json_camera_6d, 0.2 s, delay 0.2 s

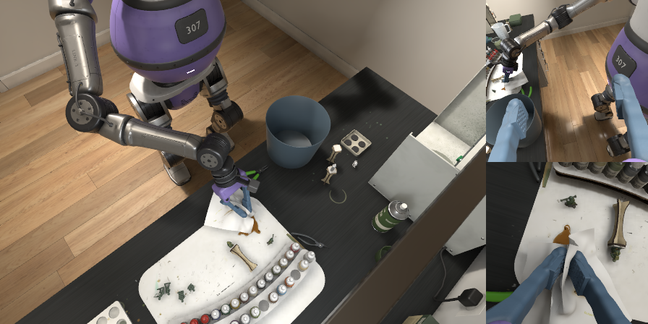R 4 134 833, 35 76 55, -73 59 -35, 2. L 140 -482 770, -76 62 17, -57 -77 28, 100. Camera 862, 1 -49 -87
{"right": {"position": [0.004, 0.134, 0.833], "rotation": [0.587, 0.273, -0.762, -0.728, 0.589, -0.350], "gripper": 0.002}, "left": {"position": [0.140, -0.482, 0.770], "rotation": [-0.305, -0.122, -0.944, -0.568, -0.773, 0.283], "gripper": 0.100}}

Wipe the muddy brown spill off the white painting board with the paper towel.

{"right": {"position": [0.008, 0.151, 0.854], "rotation": [0.584, 0.266, -0.767, -0.729, 0.589, -0.350], "gripper": 0.003}, "left": {"position": [0.140, -0.481, 0.770], "rotation": [-0.305, -0.122, -0.944, -0.567, -0.773, 0.283], "gripper": 0.100}}
